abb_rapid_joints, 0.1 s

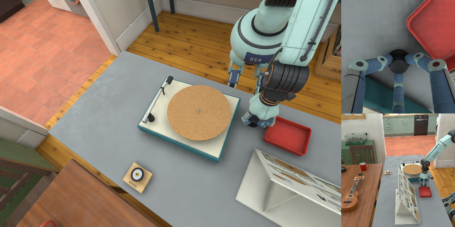R joints 4 25 102 1 42 -6, 471 -38 20, 0 0 -100, 100 2 0, 27, tips 0 -20 146, 19 12 146, -18 12 146. Torso joints 155. Base. Camera 797 -198 625, -42 -25 -87, -26 95 -15
MoveAbsJ [4.4,24.6,102.0,1.1,42.1,-6.3], vmax, fine, tool0;
g_MoveTo 26.6;
Set_thumb [0.0,-20.0,146.1];
Set_index [18.8,11.7,146.1];
Set_middle [-18.3,11.9,145.8];
Set_torso [155.0];
Set_base [0.0,0.0,0.0];

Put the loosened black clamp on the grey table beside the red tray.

MoveAbsJ [4.4,23.9,102.0,1.0,42.8,-6.2], vmax, fine, tool0;
g_MoveTo 35.6;
Set_thumb [0.0,-27.5,146.0];
Set_index [24.3,14.6,146.0];
Set_middle [-24.3,15.4,145.8];
